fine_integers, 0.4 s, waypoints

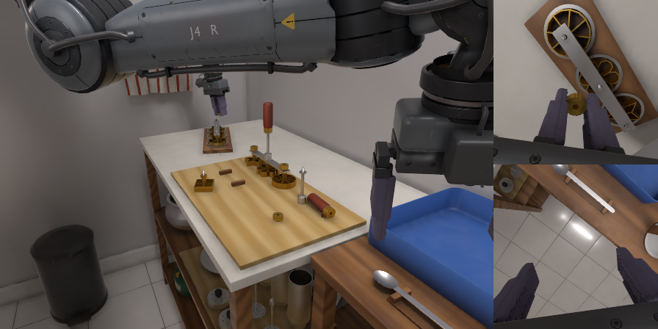R 529 -377 237, 9 13 -99, 96 -28 5, 94. L 252 604 125, 13 0 -99, -74 66 -10, 22. Base. Camera 347 -641 417, 0 92 -38, 100 -1 -3
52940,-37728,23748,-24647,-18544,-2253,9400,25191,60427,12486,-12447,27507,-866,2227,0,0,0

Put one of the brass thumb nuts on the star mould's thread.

52937,-37729,23747,-24649,-18545,-2248,9400,22798,69955,12486,-18266,25401,-118,0,-3,1,0
